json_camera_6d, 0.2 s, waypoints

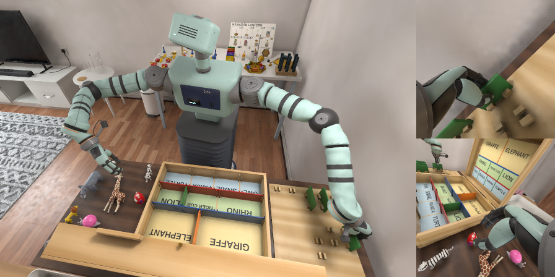R -354 107 765, 41 51 76, 39 65 -65, 34, tips 13 16 104, 20 62 105, 6 63 105. L 530 359 714, 4 70 71, -99 -7 13, 5, tips 13 -33 103, 19 -51 104, 6 -50 104. Base. Camera 818, -1 -70 -71
{"right": {"position": [-0.354, 0.107, 0.765], "rotation": [0.822, -0.566, -0.070, 0.393, 0.651, -0.649], "gripper": 0.034, "thumb": [0.013, 0.016, 0.104], "index": [0.020, 0.062, 0.105], "middle": [0.006, 0.063, 0.105]}, "left": {"position": [0.530, 0.359, 0.714], "rotation": [-0.142, 0.709, -0.691, -0.989, -0.070, 0.131], "gripper": 0.005, "thumb": [0.013, -0.033, 0.103], "index": [0.019, -0.051, 0.104], "middle": [0.006, -0.050, 0.104]}, "base": [0.000, 0.000, 0.000]}

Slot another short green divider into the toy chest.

{"right": {"position": [-0.354, 0.107, 0.765], "rotation": [0.821, -0.566, -0.071, 0.393, 0.651, -0.650], "gripper": 0.034, "thumb": [0.013, 0.016, 0.104], "index": [0.020, 0.062, 0.105], "middle": [0.006, 0.062, 0.105]}, "left": {"position": [0.530, 0.359, 0.714], "rotation": [-0.150, 0.707, -0.691, -0.988, -0.076, 0.137], "gripper": 0.013, "thumb": [0.012, -0.025, 0.105], "index": [0.020, -0.049, 0.105], "middle": [0.006, -0.053, 0.105]}, "base": [0.000, 0.000, 0.000]}
